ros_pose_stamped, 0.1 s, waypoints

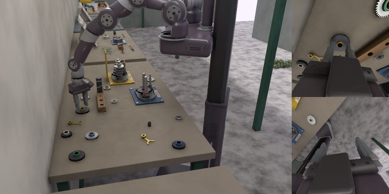R 240 -433 310, 0 0 -100, 0 -100 0, 94. L 505 300 38, -1 0 -100, -47 -88 1, 38. Base. Camera -217 1331 648, 31 -85 -43, -94 -33 -1
right_pose: {position: {x: 0.2396, y: -0.4330, z: 0.3103}, orientation: {x: -1.000, y: 0.000, z: -0.001, w: 0.002}}
right_gripper: {position: 0.0940}
left_pose: {position: {x: 0.5047, y: 0.3004, z: 0.0383}, orientation: {x: 0.970, y: -0.244, z: -0.005, w: 0.002}}
left_gripper: {position: 0.0384}
base: {forward: 0.0000, left: 0.0000, turn_left: 0.000}

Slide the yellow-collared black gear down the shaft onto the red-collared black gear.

right_pose: {position: {x: 0.2397, y: -0.4333, z: 0.3109}, orientation: {x: -1.000, y: 0.000, z: 0.000, w: 0.000}}
left_pose: {position: {x: 0.5053, y: 0.3009, z: 0.0224}, orientation: {x: 0.970, y: -0.244, z: -0.003, w: 0.002}}
base: {forward: 0.0001, left: -0.0002, turn_left: 0.000}
